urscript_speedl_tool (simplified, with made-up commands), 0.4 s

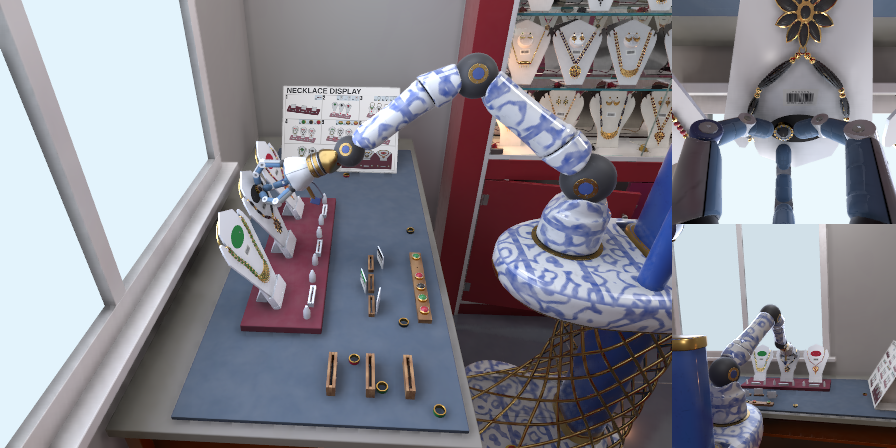R -199 537 983, -90 43 4, -25 -45 -85, 25, tips 0 -21 132, 17 10 133, -18 10 133. Base. Camera 1602, 0 55 84, 100 1 0

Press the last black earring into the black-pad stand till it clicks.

speedl(in_tool([0.035, -0.002, -0.105, 0.06, 0.11, 0.00]), a=5)
rq_move(197)
set_thumb([0.000, -0.006, 0.000])
set_index([0.005, 0.003, 0.000])
set_middle([-0.004, 0.003, -0.001])
set_base([0.000, 0.000, 0.000])
